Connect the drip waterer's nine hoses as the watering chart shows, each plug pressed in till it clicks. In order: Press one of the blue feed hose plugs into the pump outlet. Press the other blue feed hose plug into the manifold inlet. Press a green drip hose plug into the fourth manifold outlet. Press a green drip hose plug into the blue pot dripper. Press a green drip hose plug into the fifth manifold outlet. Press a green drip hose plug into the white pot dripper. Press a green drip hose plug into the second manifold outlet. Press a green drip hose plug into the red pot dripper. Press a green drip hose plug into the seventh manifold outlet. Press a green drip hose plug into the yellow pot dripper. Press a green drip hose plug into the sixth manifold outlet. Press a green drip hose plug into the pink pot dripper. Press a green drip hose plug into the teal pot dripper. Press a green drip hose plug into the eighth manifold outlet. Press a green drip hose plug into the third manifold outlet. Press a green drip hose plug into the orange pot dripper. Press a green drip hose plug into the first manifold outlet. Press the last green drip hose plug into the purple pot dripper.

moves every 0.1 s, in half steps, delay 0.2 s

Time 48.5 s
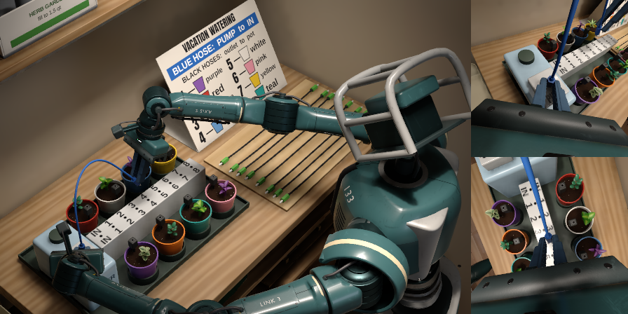C543 R442826574475594476431500572013e528790597 L415831523491563577600502509014e488796451

L500514498492500495500
L500502498500500498500
L500498498
hold
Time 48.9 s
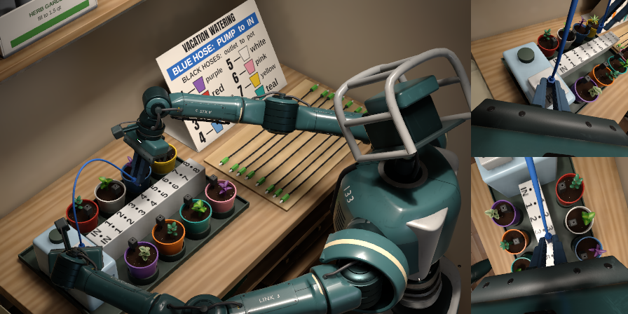C543 R441827574475594476431500572013e529790597 L415831523492566575600501510014e488795452

hold
L500512496
L501524494
L501528492502500498500
